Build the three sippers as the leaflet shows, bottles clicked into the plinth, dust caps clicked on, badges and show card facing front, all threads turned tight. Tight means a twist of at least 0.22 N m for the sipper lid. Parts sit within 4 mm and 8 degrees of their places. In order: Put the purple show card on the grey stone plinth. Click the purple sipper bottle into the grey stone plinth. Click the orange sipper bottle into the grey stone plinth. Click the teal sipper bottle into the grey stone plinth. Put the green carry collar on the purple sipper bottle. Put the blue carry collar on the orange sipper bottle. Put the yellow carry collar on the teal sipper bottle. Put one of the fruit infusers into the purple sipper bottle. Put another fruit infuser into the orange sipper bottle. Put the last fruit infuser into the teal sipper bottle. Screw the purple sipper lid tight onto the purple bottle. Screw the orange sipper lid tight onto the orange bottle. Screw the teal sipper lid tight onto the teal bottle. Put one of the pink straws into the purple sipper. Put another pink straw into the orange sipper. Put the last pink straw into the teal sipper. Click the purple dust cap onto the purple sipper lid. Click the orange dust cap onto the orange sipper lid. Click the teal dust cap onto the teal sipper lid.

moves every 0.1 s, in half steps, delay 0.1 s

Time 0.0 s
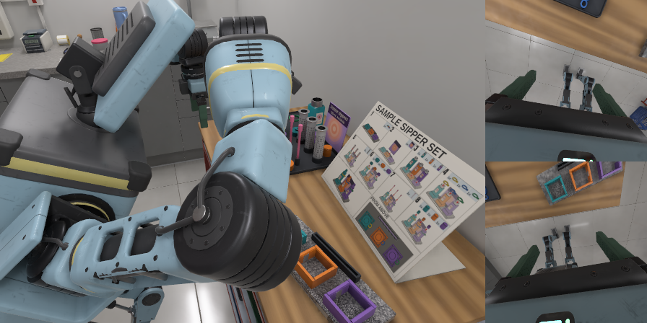C535 R500587373500600500535500406110e499560301 L466610460499600500535501406110e417571518

hold
R500496500e509508504 L500496500e504504500
R500484500e521516514 L500484500e513510503
R498468501e526514520 L500468500e517504503
R497456499e523502522 L500456500e516494501
R497446499501500497500e511480517 L497446499501500497500e514484497
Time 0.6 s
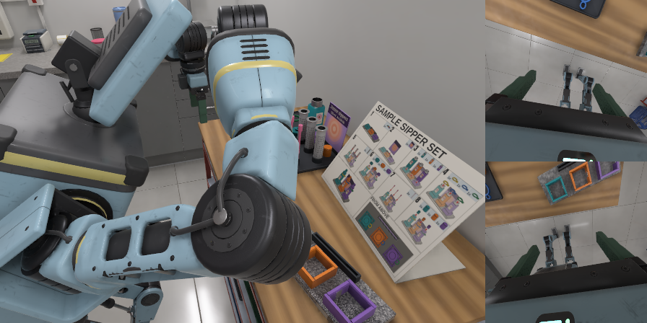C535 R500579373500600501535501406110e504562304 L466602460500600500535500406110e420571518

R499446498e499462507 L497446499e510476497
R497450499e492452502 L500450500e506470495
R500456500e490454498 L500456500e504470495
R500458500e491456500 L500458500e502470495
R500456500e490454498 L500456500e502468495
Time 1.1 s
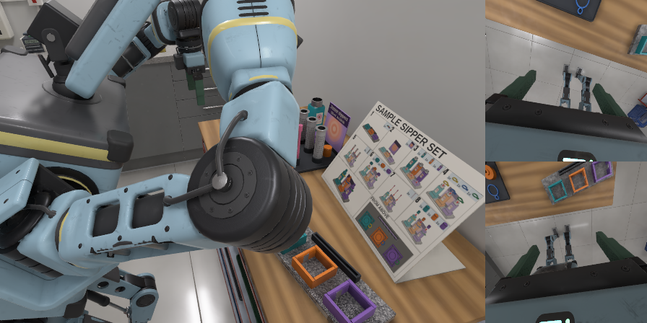C535 R499566373501600501535500406110e502550305 L465588460501600501535501406110e422563517

R499454498e490454498 L499454498e499466494
R500454500e487452497 L499454498e498466492
R500458500e487456500 L500458500e495468491
R503468501e488464499 L501466502e495474491
R505482502498500501500e489470497 L503482501e494484492
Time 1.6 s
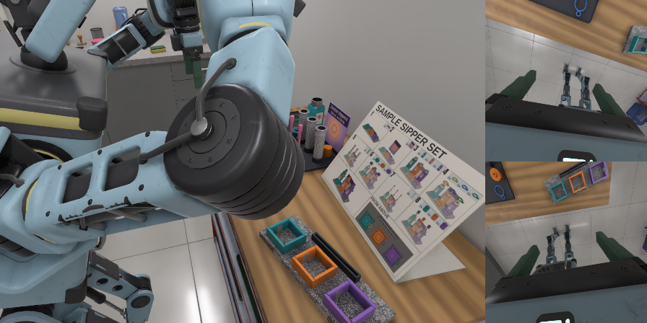C535 R500555373501600501535500406110e499538305 L465577460501600501535501406110e421555515

R505498502499500503500 L503498501499500503500e501502493
L503504501
hold
hold
hold
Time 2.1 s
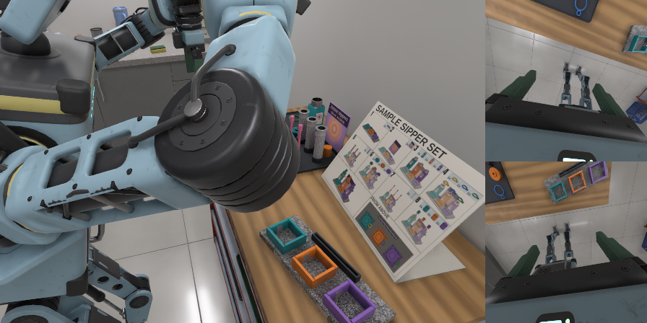C535 R500556373500600500535500406110e498536304 L466578460499600500535501406110e421555514

hold
B501500495
B502501486
B503502474
B504503464
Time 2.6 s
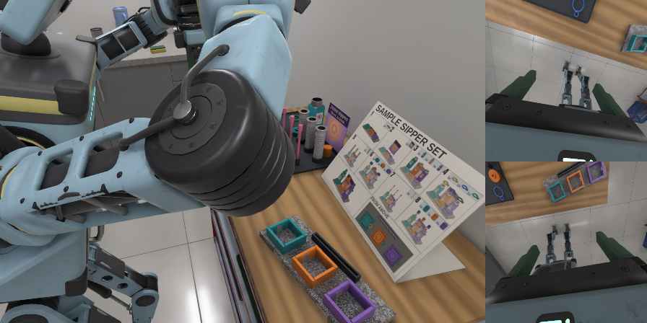C535 R500556368500600500530500405110e495536301 L471578457500600500530501404110e427555513

L500500500 B505504454
B506505445
B507505437
B508505430
B509505426
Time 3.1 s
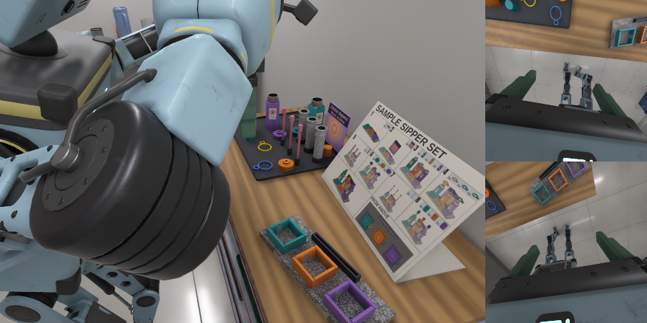C535 R498556348500600500507500400110e479536284 L489578441500600501507501400110e457555506

B510506422
B510506421
B509506420
B509506421
B509506424
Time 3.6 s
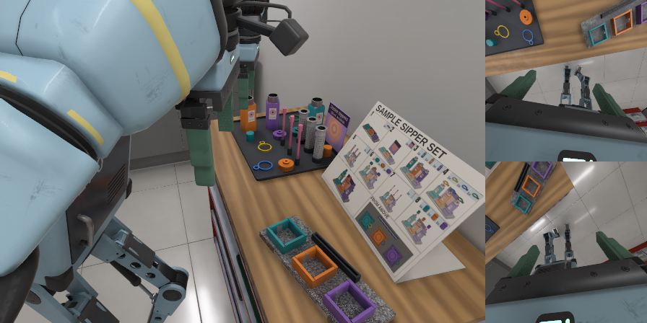C535 R488556323500600501478501402110e451536268 L507578415500600501478501402110e495555487

R500500500 B508505429
B507505435
B507504442
B506504451
B505503461
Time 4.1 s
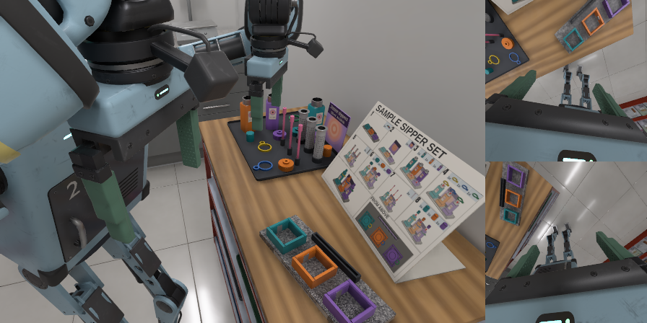C535 R476556307500600501457501410110e427536261 L514578393500600501457501410110e520555464

B503502471
B502502481
hold
hold
hold
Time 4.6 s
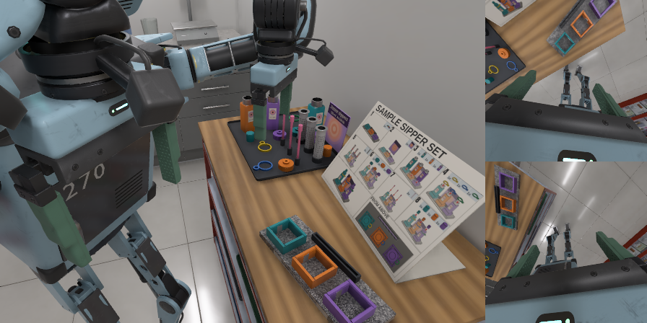C535 R473556305500600500453500412110e420536260 L515578388500600501453501412110e525555457

hold
hold
hold
L504500507500502500500
L508502516500504500500
L513502525498508501500
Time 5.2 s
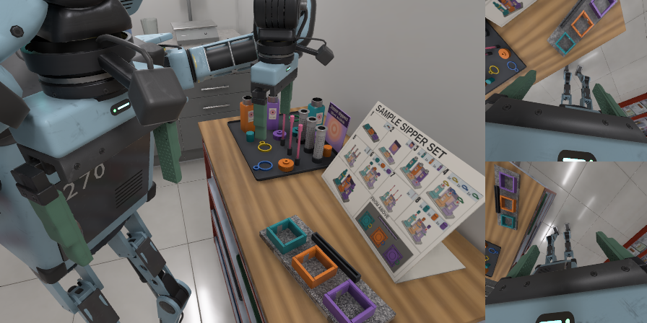C535 R473556305500600500453500412110e421536260 L516578390500600501452501412110e525556459

L517502534498510501500
L521502545498514501500
L525504557496516502500e480508562
L526506568496518502500e473506570
L525506575497520499500e469512575
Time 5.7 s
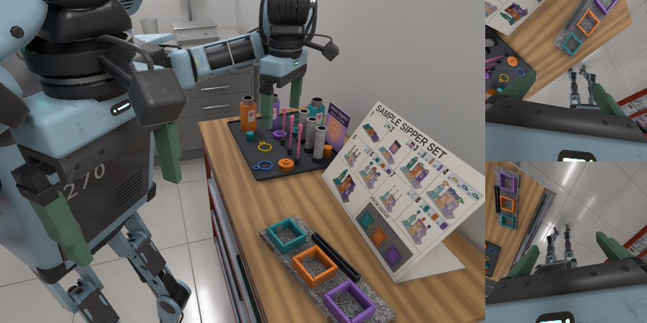C535 R473556305500600500453501412110e421536260 L523579405498600498439497421110e521558473

L521508581497522499500e462514576
L518508587497524499500e453512580
L514508594497524499500
L509508597499526498500
L503508597501526497500
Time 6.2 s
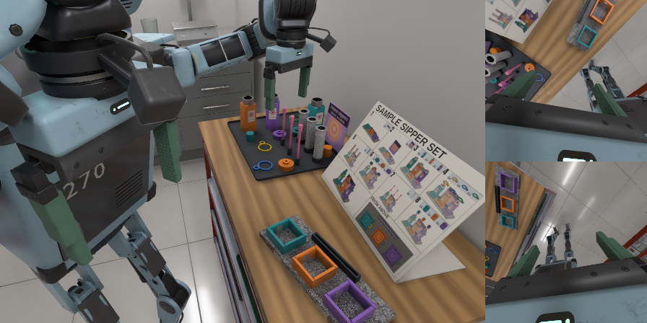C535 R473556305500600500453501412110e420536260 L526581429499600496423496437110e508562495

L496508597501526497500
L490508595502526499500
L486506590502524499500
L482504583503522496500
L478504576503520496500
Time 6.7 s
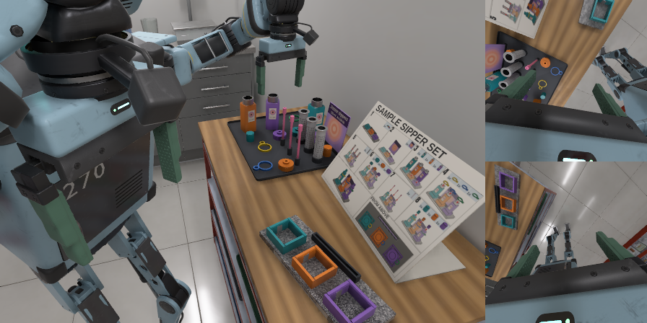C535 R473556305500600500453501412110e420536260 L524583452499600497411498454110e488563512

L477502570504520498500
L479502560504518500500
L478500549504514500500
L482500539503512501500
L486500530502508499500
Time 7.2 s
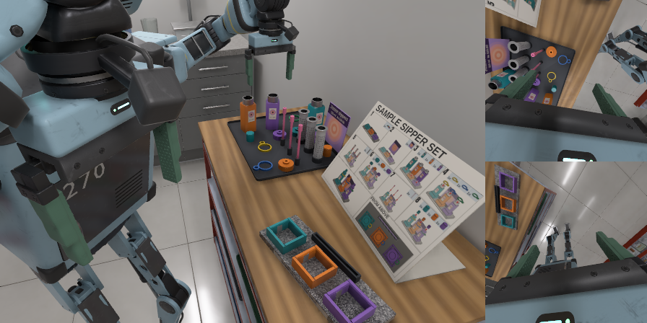C535 R473556305500600500453501412110e420536260 L518583467500600499405500468110e473563519

L490500521502506499500
hold
L499500503
hold
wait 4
L510508506500500500460e492492502
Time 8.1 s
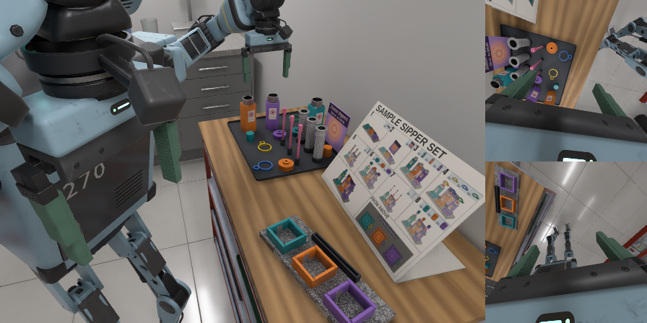C535 R473556305500600500453500412110e420536260 L516583469500600500405500470110e470563520

L526516516499500498460e484482504
L548528532494500492460e471478506
L565538543491500487470e470484507
L577548553494500488500
L583550556
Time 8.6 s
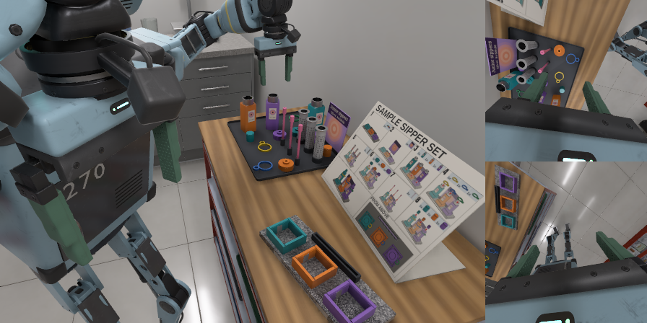C535 R473556305500600500453501412110e420536260 L527590477506600496405504470060e464559521

L585550555503500501500
L585550555507502505500
L584552554506502508500
L584552554506500508500
L585552555505500504500
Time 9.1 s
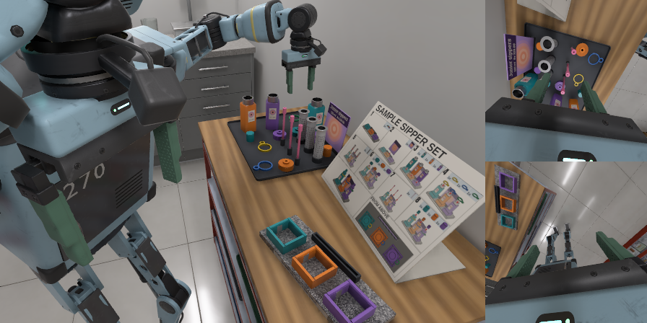C535 R473556305500600500453500412110e420536260 L550604492502600498404501471060e479562516

L585552555
L585552555
L581550553502502499500
L574544548
L563538540
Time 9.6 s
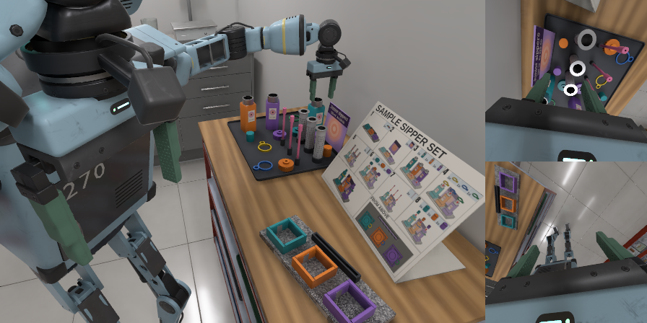C535 R473556305500600500453500412110e420536260 L571617506499600499404499472060e496569506

L546528528
L531518518
L519508511
L512504505
hold
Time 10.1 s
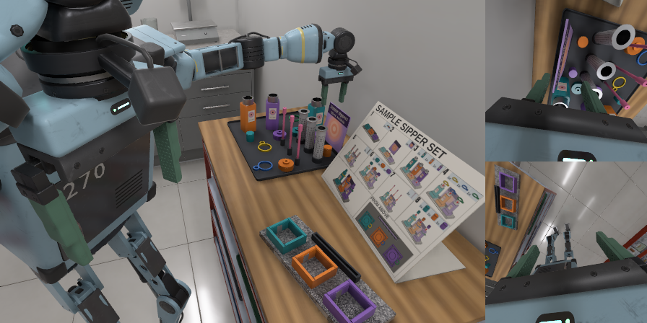C535 R473556305500600500453500412110e420536260 L580623512500600500404500472060e505572498

hold
L500500500
hold
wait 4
L502510499
L502522499501500497500
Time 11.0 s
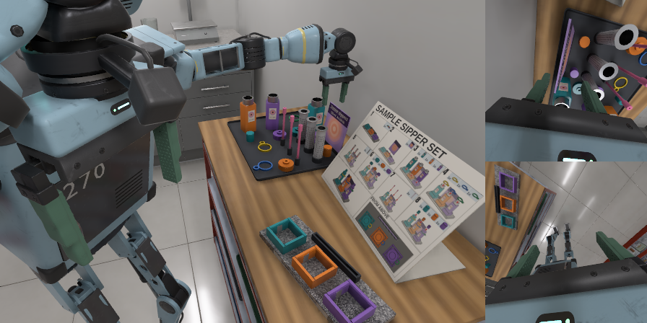C535 R473556305500600500453500412110e420536260 L581624512500600500404500472060e505572497

L502532499502500495500
L503536501502500495500
L502530499500500496500
L504522498500500496500
L502514499
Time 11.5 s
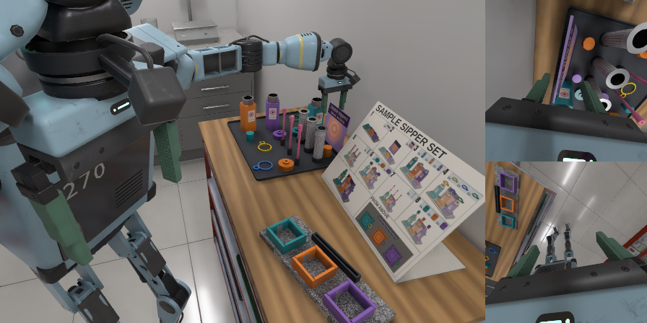C535 R473556305500600500453500412110e420536260 L581632512504600501404505472060e503574500

L500508500502500499484
L496502500500500500500
L492500497500500500478
L492500497
L490500498500500500484
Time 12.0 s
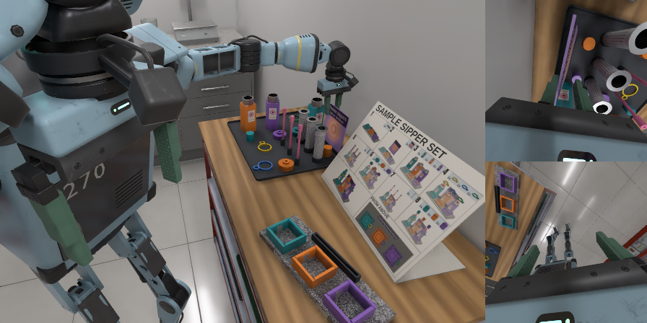C535 R473556305500600500453500412110e420536260 L580633512505600502404505472028e501574501

L489500497
L489500497
hold
hold
hold
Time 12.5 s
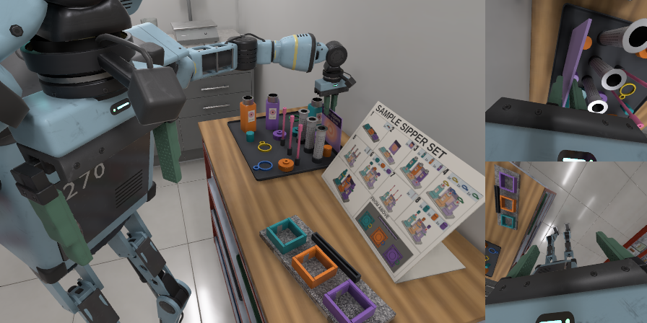C535 R473556305500600500453500412110e420536260 L578633511505600502404505472014e499573503

L500500500500500500486
L500500500
hold
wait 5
L500488500
L499476498
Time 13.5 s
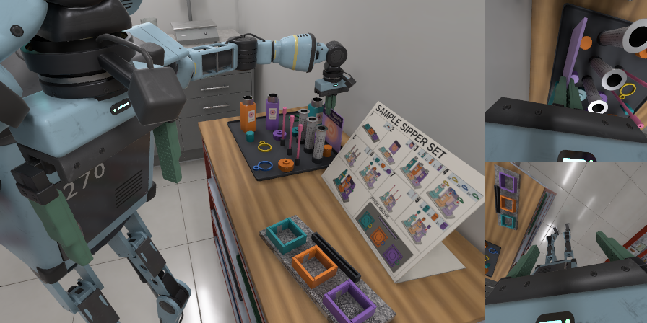C535 R473556305500600500453500412110e420536260 L578633511505600502404505472003e499573503

L496464497
L495456496
L490438489
L484424477
L475414465499500498500
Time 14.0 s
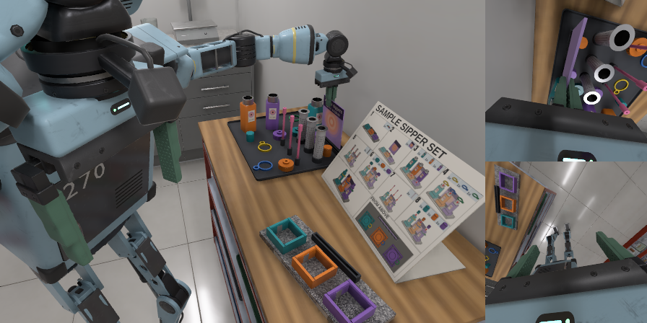C535 R473556305500600500453500412110e420536260 L576618508505600502404505472003e497569505

L467410458498498496500
L459410456496498493500
L452418450496498488500
L449438436495498489500
L447460419493496495500e470490520
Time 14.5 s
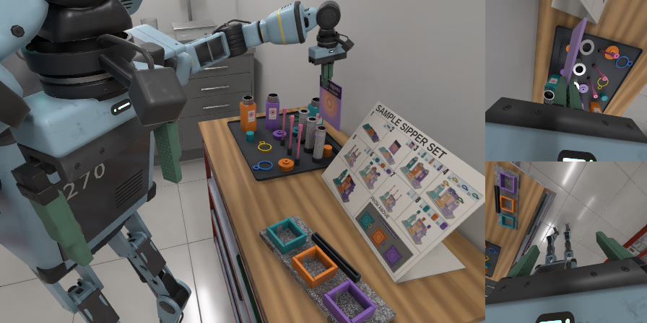C535 R473556305500600500453500412110e420536260 L567597497513599501405512471003e486563513

L450484407492496502500e485502510
L455502399494496505500
L463514398495494507500
L468520395497494508500
L475524394498494510500
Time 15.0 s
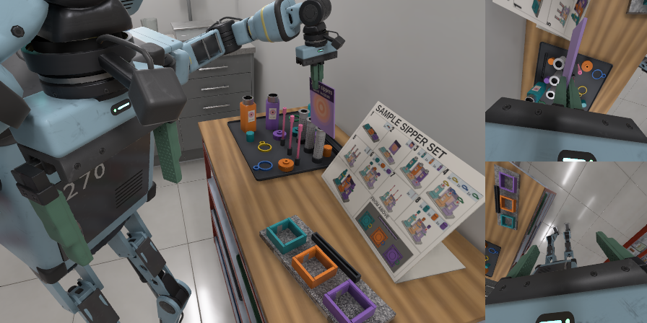C535 R473556305500600500453500412110e421536260 L554596470511599497407509465003e487564512

L479524394501494511500
L482524395503494510500
L484524394502494508500
L485524396501494506500
L486522395503494505500e558516443
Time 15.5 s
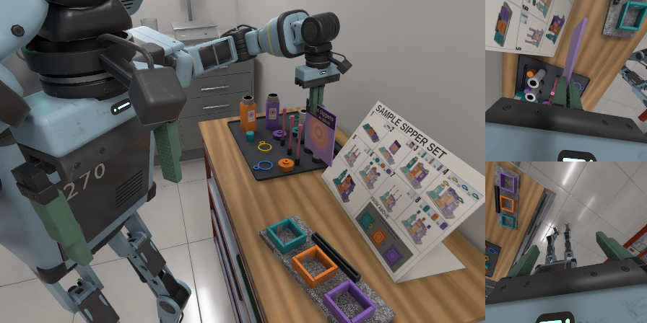C535 R473556305500600500453500412110e421536260 L549602441503600499409503460003e502569500

L489524395502494504500
L491524395499494503500
L494526395498494501500
L497526394498494501500
L500526394498494501500
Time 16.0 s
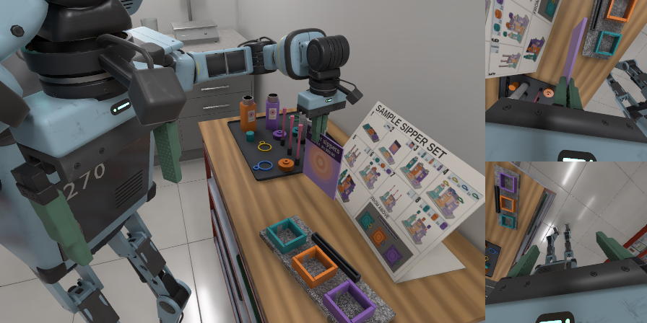C535 R473556305500600500453500412110e421536260 L547609413501600500411501454003e517575481

L502526395498494501500
L507524395498496501500e534510413
L509524399498496501500
L511520411
L509518426500498500500
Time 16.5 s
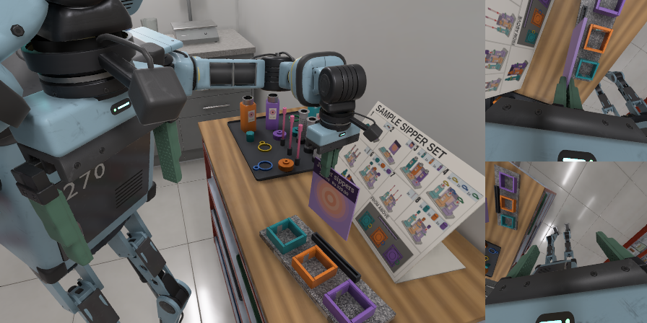C535 R473556305500600500453500412110e421536260 L549616386500600499413500451003e525578458

L508512446499498498500
L507508465499498498500
L503504480
L501502488
L502502495
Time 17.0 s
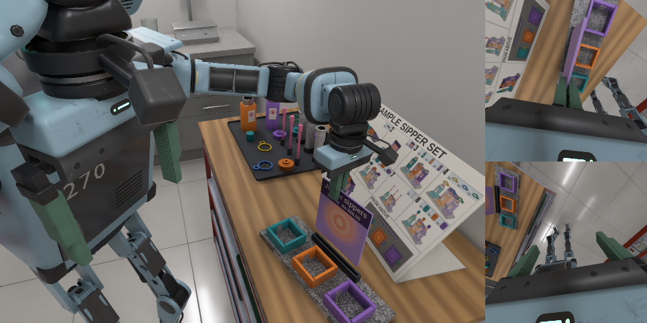C535 R473556305500600500453500412110e421536260 L550618377501600499414500450003e527579449

hold
hold
hold
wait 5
L502508499
L502516499
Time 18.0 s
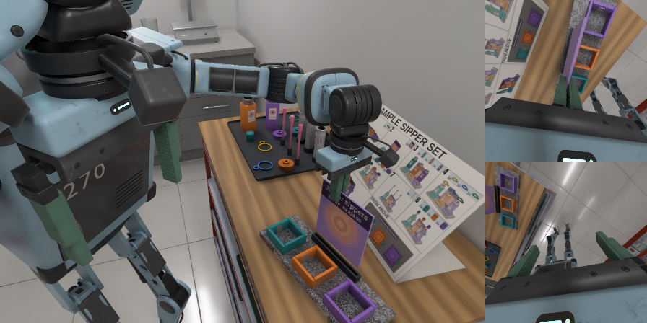C535 R473556305500600500453500412110e420536260 L550618377501600499414500450003e527579449

L502522499
L502522499
L502520499
L502514499
L500510500
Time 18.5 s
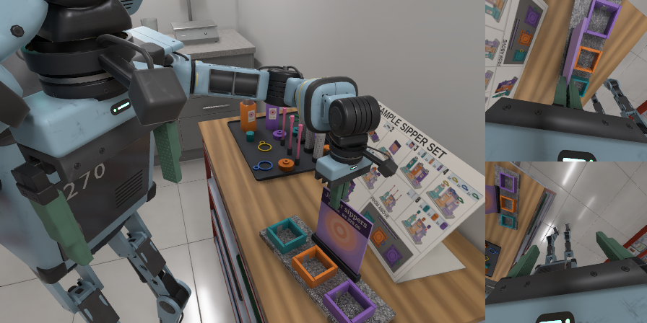C535 R473556305500600500453500412110e420536260 L551624377501600499414500450003e526582449

L500506500
hold
hold
hold
L500508500500500500500
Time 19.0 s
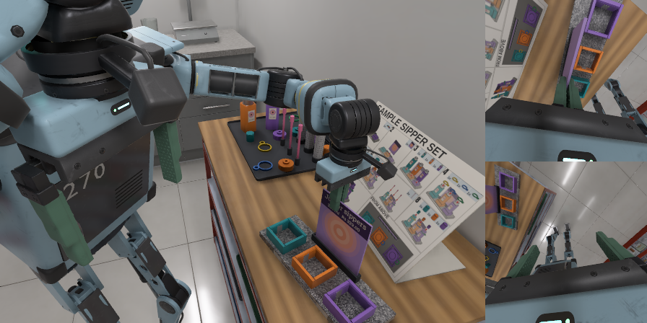C535 R473556305500600500453500412110e420536260 L551625377500600499414500450003e526582449

L501516502
L503520501
L503518501
L503512501500500500500
L500508500
